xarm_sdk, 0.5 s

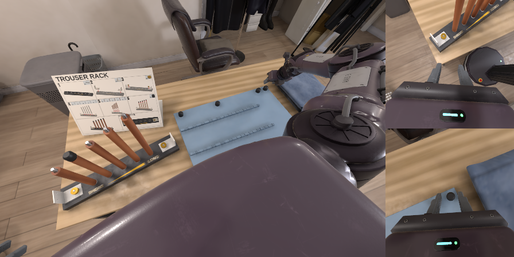R 426 -786 75, 43 -26 -86, -52 -85 -1, 41. L 301 413 191, 35 -35 -87, -71 -71 0, 41. Base. Head -33 60. Camera 108 -37 693, 42 -27 -87, -54 -84 0
right.set_servo_cartesian([426.2, -785.9, 75.0, -179.6, -30.2, -31.6])
right.set_gripper_position(314)
left.set_servo_cartesian([300.7, 413.2, 191.3, 179.7, -29.9, -44.8])
left.set_gripper_position(316)
base.move(0.0, 0.0, 0.0)
head.move(-33.0, 60.0)

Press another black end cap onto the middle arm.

right.set_servo_cartesian([426.6, -787.6, 65.6, -180.1, -29.6, -31.3])
left.set_servo_cartesian([300.5, 413.3, 191.4, 179.7, -29.9, -44.8])
